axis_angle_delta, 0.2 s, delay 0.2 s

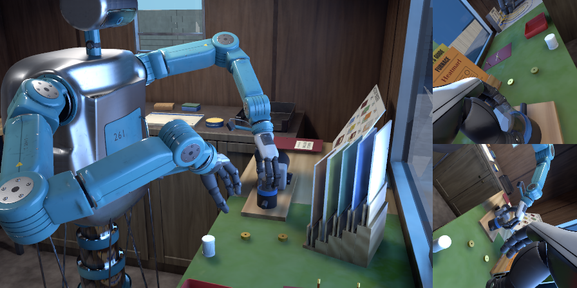R 468 -171 184, 34 14 -93, 1 99 16, 50, tips 15 15 124, 21 79 125, 4 80 125. L 494 141 96, 0 0 -100, -58 81 0, 45, tips 17 -17 124, 22 -76 125, 5 -79 126. Base. Camera 692 -978 602, -28 90 -33, 96 29 -2

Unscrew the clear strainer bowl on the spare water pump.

right position: 0.0 0.1 0.0; rotation: -0.94 0.32 0.12 0.1; gripper: 5.0; thumb: 0.0 0.0 0.0; index: 0.0 0.0 0.0
left position: 0.2 0.4 -0.1; rotation: 0.01 0.01 1.00 29.6; gripper: 3.0; thumb: -0.3 -2.8 -0.8; index: -0.2 2.0 -0.4; middle: 0.0 1.2 -0.3
base: 0.0 0.0 0.0
